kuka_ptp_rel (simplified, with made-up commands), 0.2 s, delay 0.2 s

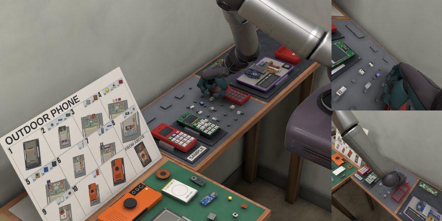R joints -14 64 -40 109 -53 -45 57, 541 -96 20, 0 0 -100, 99 12 0, 4, tips 18 33 106, 18 62 108, 6 43 74, -10 40 66, -21 39 59. Torso joints 758. Base. Camera -335 1189 1071, 52 -62 -58, -78 -63 -2

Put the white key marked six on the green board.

PTP_REL {A1 -0.02, A2 0.07, A3 0.06, A4 -0.03, A5 0.13, A6 0.03, A7 -0.07}
GRIP(4.5)
